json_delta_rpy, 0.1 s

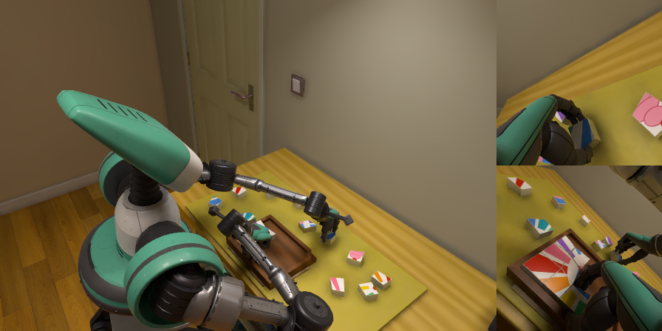R 334 53 59, 0 -1 -100, 94 33 0, 45, tips 15 18 124, 24 77 125, 7 78 125, -10 41 60, -21 40 55. L 600 14 49, 0 -1 -100, -88 -48 1, 42, tips 15 -19 124, 24 -75 126, 7 -77 125, -9 -41 60, -21 -40 55. Base. Camera -35 -703 947, 35 76 -55, 90 -43 -2

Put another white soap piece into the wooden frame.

{"right": {"position": {"x": -0.2, "y": -0.2, "z": 5.8}, "grip": 0.56}, "left": {"position": {"x": -1.6, "y": 1.7, "z": 9.0}, "rotation": {"roll": 0.0, "pitch": 0.0, "yaw": -1.0}, "grip": 0.28}}
